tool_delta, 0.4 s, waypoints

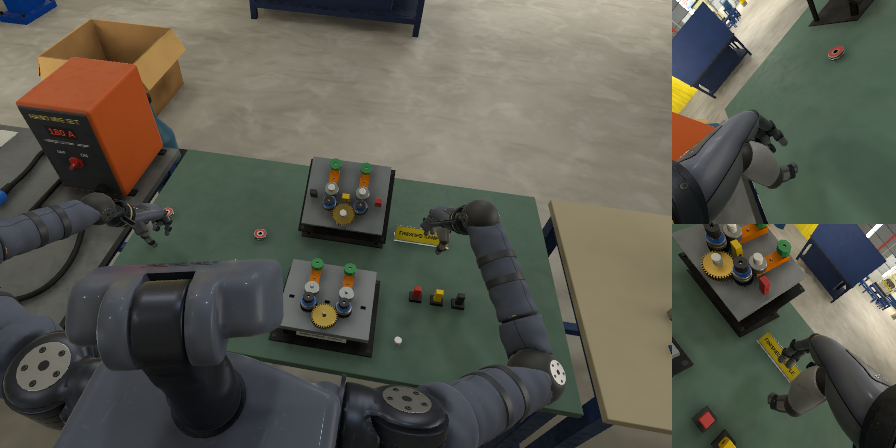R 282 805 682, 0 100 0, -20 0 98, 48, tips 15 15 124, 24 78 126, 6 78 125, -10 40 65, -21 39 59. L -441 882 733, 0 100 0, -48 0 -88, 17, tips 15 -25 124, 15 -69 125, 6 -43 74, -10 -40 66, -21 -39 59. Base. Camera 938, 3 74 67, 100 -4 0

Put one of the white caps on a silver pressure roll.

R499500500500500500501t500499500i500501500r500500500l501500499 L451506508500500491501t500500500i500500500m500500500r500500500l500500500 B500500500
